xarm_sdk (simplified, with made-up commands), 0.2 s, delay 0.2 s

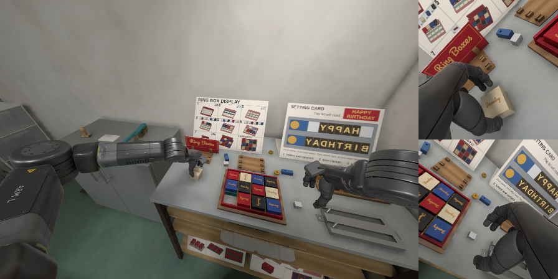R 428 -204 172, 0 0 -100, 100 -1 0, 54, tips 15 12 124, 24 81 126, 7 81 125, -10 40 66, -21 39 60. L 542 207 49, 1 0 -100, -99 15 -1, 56, tips 15 -11 124, 24 -82 126, 7 -82 125, -10 -40 66, -21 -40 59. Base. Head 15 31. Camera 116 23 543, 79 22 -58, 26 -97 -2
right.set_servo_cartesian([428.3, -204.1, 171.9, -179.8, -0.2, 89.6])
right.set_gripper_position(477)
right.move_thumb(15.2, 12.4, 124.4)
right.move_index(24.0, 81.3, 125.6)
right.move_middle(6.6, 81.2, 125.4)
right.move_ring(-9.9, 39.8, 65.9)
right.move_little(-21.1, 38.8, 59.7)
left.set_servo_cartesian([541.7, 207.4, 48.7, -179.5, -0.2, -98.7])
left.set_gripper_position(496)
left.move_thumb(14.6, -11.2, 124.1)
left.move_index(24.2, -82.4, 125.7)
left.move_middle(6.5, -82.1, 125.4)
left.move_ring(-9.5, -40.2, 65.6)
left.move_little(-21.4, -39.5, 59.5)
base.move(0.0, 0.0, 0.0)
head.move(14.8, 31.2)

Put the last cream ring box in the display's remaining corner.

right.set_servo_cartesian([428.2, -204.4, 172.0, -179.8, -0.2, 89.5])
right.move_thumb(15.3, 12.4, 124.4)
right.move_index(23.9, 81.2, 125.6)
right.move_middle(6.6, 81.3, 125.3)
right.move_ring(-9.9, 39.9, 66.0)
right.move_little(-20.8, 38.7, 59.7)
left.set_servo_cartesian([541.9, 207.5, 41.2, -179.7, -0.1, -98.9])
left.set_gripper_position(497)
left.move_thumb(14.7, -11.0, 124.1)
left.move_index(24.1, -82.6, 125.7)
left.move_middle(6.5, -81.8, 125.4)
left.move_ring(-9.5, -40.3, 65.5)
left.move_little(-21.1, -39.6, 59.0)
base.move(0.1, -0.1, 0.0)
